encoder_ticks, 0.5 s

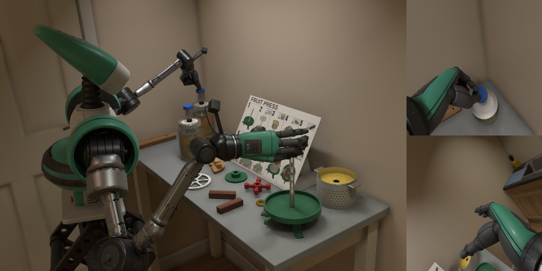R joints -3 46 48 129 -122 55 -93, 464 -431 411, 80 58 -14, 59 -81 6, 96, tips 15 -12 123, 21 106 124, 4 106 125, -13 107 122, -28 104 102. L joints 61 60 -23 70 22 -92 86, 550 643 262, 39 5 -92, 10 -99 -2, 0, tips 18 -36 124, 16 -58 126, 7 -44 75, -10 -40 66, -21 -39 60. Torso joints 281. Base. Camera 2 -1362 820, 25 90 -36, 95 -30 -8
2013,2575,2592,3513,665,2675,986,96,15,-12,123,21,106,124,4,106,125,-13,107,122,-28,104,102,2745,2729,1789,2840,2297,1005,3029,0,18,-36,124,16,-58,126,7,-44,75,-10,-40,66,-21,-39,60,281,0,0,2048

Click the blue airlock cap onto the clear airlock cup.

2015,2579,2590,3514,662,2677,991,96,15,-12,123,21,106,124,4,106,125,-13,107,122,-28,104,102,2753,2724,1789,2831,2296,1002,3022,3,12,-33,124,16,-59,125,7,-44,75,-10,-40,66,-21,-39,60,280,0,0,2048
